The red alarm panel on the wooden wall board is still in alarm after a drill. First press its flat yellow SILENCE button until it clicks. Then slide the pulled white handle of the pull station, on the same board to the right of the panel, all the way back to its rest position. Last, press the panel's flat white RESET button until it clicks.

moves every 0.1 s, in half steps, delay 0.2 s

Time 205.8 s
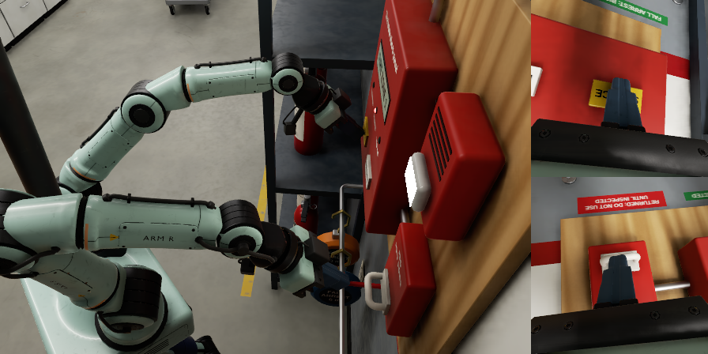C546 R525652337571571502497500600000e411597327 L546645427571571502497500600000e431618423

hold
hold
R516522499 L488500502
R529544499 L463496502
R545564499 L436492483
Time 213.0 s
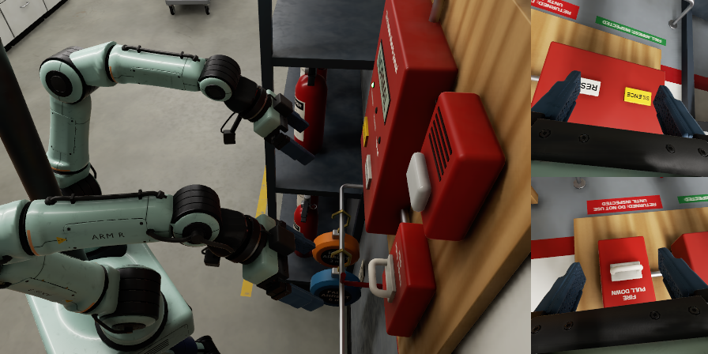C546 R512642336570571502497500600094e396601324 L515636411570571502497500600094e399598422

hold
hold
hold
hold
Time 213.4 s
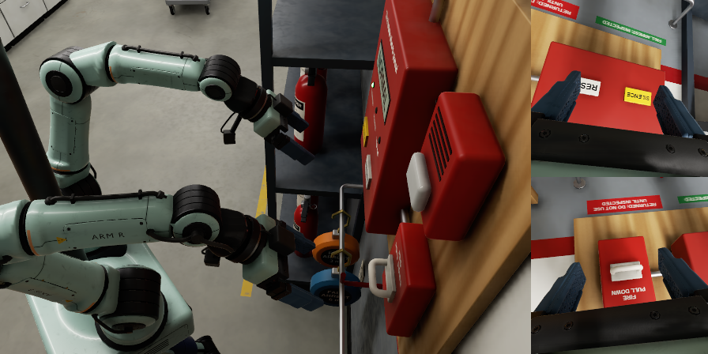C546 R512642336570571502497500600094e396601324 L515636411570571502497500600094e399598422

hold
hold
hold
hold
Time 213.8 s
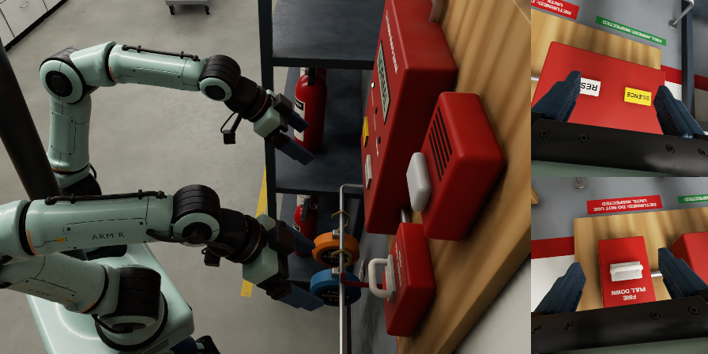C546 R512642336570571502497500600094e396601324 L515636411570571502497500600094e399598422

done
